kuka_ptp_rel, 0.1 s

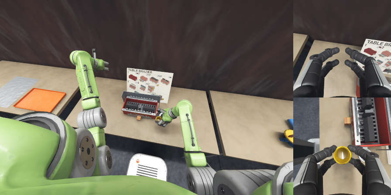R joints -11 -48 89 58 62 -112 51, 401 -22 133, 2 45 -89, 100 -2 1, 25, tips 19 -20 145, 18 21 146, -18 22 146, -18 -21 146. L joints 29 -1 82 40 43 -94 101, 650 439 347, 69 10 -72, 15 -99 0, 13, tips 19 15 146, 18 -15 147, -18 -15 147, -18 15 146. Torso joints 797. Base. Camera 105 15 813, 57 11 -81, 18 -98 0

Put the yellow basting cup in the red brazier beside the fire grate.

R: PTP_REL {A1 0.72, A2 2.67, A3 -0.15, A4 -2.04, A5 -0.33, A6 0.04, A7 1.04}
R: GRIP(10.2)
L: PTP_REL {A1 -0.01, A2 0.07, A3 -0.04, A4 -0.05, A5 -0.02, A6 0.02, A7 0.00}
